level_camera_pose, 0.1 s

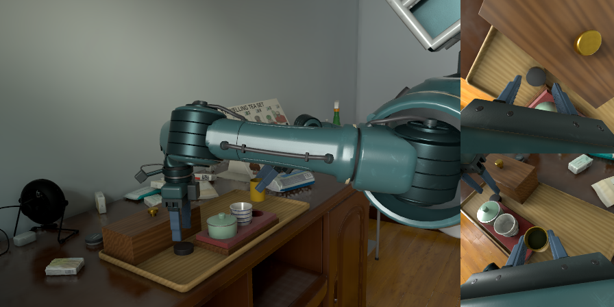R 62 336 1068, -68 73 -12, -17 0 98, 41. L -129 378 884, -1 100 0, 19 0 98, 62. Base. Camera 438, -1 22 97, 100 4 0
R516584517432573488483500598041 L468595471499600500519500598062 B500500500

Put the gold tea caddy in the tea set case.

R517584513433572482475500597032
